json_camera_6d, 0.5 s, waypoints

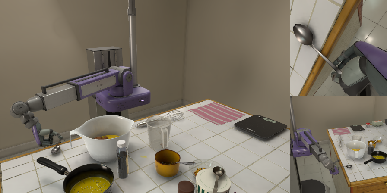R -412 213 1020, 92 22 33, -20 98 -7, 15, tips 15 32 122, 23 64 123, 6 61 123, -8 31 78, -18 32 70. Camera 537, -1 -94 -35
{"arm": {"position": [-0.412, 0.213, 1.020], "rotation": [0.336, -0.001, -0.942, -0.203, 0.976, -0.073], "gripper": 0.015, "thumb": [0.015, 0.032, 0.122], "index": [0.023, 0.064, 0.123], "middle": [0.006, 0.061, 0.123], "ring": [-0.008, 0.031, 0.078], "little": [-0.018, 0.032, 0.070]}}

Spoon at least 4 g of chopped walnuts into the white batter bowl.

{"arm": {"position": [-0.412, 0.213, 1.020], "rotation": [0.336, -0.001, -0.942, -0.203, 0.976, -0.073], "gripper": 0.002, "thumb": [0.015, 0.039, 0.122], "index": [0.023, 0.058, 0.122], "middle": [0.006, 0.052, 0.123], "ring": [-0.008, 0.031, 0.078], "little": [-0.018, 0.032, 0.070]}}
